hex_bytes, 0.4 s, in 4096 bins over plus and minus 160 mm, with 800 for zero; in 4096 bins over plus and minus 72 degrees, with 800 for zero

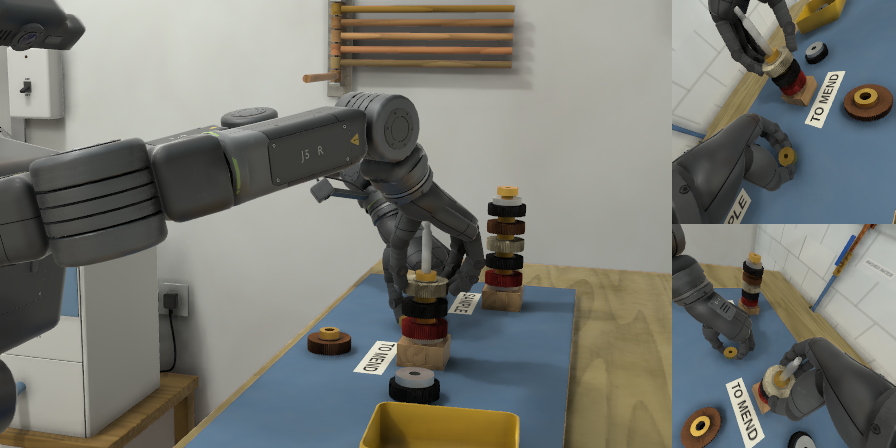R 109 248 1022, -11 96 25, 92 0 39, 47, tips 15 16 124, 21 78 125, 4 77 125, -12 71 121, -28 73 109. L 104 336 1158, 0 100 0, -62 0 79, 21, tips 14 -28 124, 23 -64 125, 6 -64 125, -10 -43 56, -22 -42 51. Camera 1233, 0 18 98, 100 -1 0

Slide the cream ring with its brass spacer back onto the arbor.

8048017DD8008008008027FA74081F7FD87D80E7FB85580F80080E8007FF80F800800800800800800800F128118007FF800800800800800800800800800800800800
